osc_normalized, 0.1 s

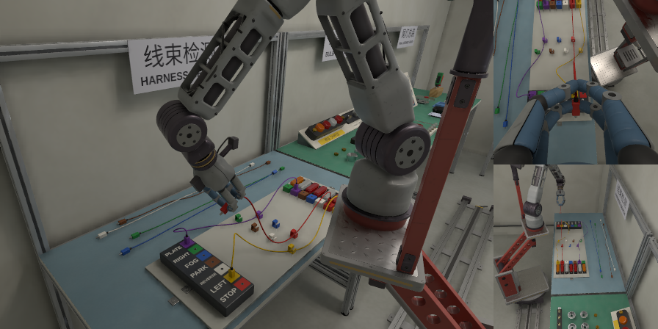R 506 193 1111, -19 -48 -86, -93 36 1, 0, tips 19 -2 145, 18 6 147, -18 11 145, -18 -11 146. Base. Camera 236 792 1527, 33 -84 -44, -93 -38 3

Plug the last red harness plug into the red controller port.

[0.012, -0.005, -0.056, -0.019, 0.006, -0.001, 0.99, 0.000, 0.000, 0.000, 0.000, 0.000, 0.000, 0.000, 0.000, 0.000, 0.000, 0.000, 0.000, 0.000, 0.000, 0.000]
